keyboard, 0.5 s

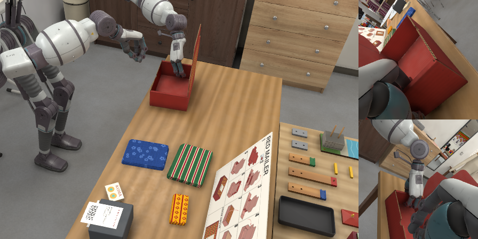R -124 840 1335, 24 97 -2, 72 -16 68, 0, tips 20 57 149, 34 62 153, 6 62 153. L 89 1022 1511, 33 94 -3, 10 0 99, 4, tips 20 -50 152, 30 -74 153, 5 -75 152. Base. Camera 1050, 5 66 75, 100 -8 0

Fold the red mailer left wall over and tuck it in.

R> a26 r16 s53 i6 e21 j3 thumb -3 -19 7 index 2 12 6 middle -1 7 4 L> d43 s43 e2 x4
